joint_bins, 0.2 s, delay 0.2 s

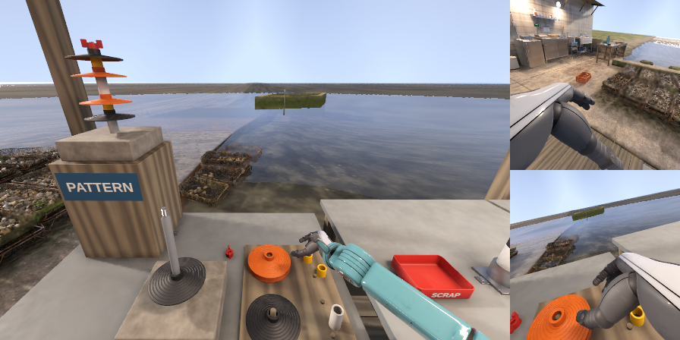R joints 34 42 -28 96 14 -45 104, 653 -306 117, 59 52 -62, 66 -75 0, 34, tips 15 13 124, 15 81 126, 7 43 74. L joints 8 139 20 138 -87 102 12, 379 423 417, 59 39 -70, 55 -83 0, 96, tips 15 12 123, 21 -106 124, 4 -106 125. Torso joints 246. Base. Head -16 23. Camera 182 -25 605, 89 -25 -39, -27 -96 0

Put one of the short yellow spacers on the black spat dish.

126 130 129 107 130 148 127 92 128 128 128 128 128 128 128 128 128 129 128 128 128 128 128 127 255 128 128 128 128 128 128 128 128 128 127 128 128 128 128 128
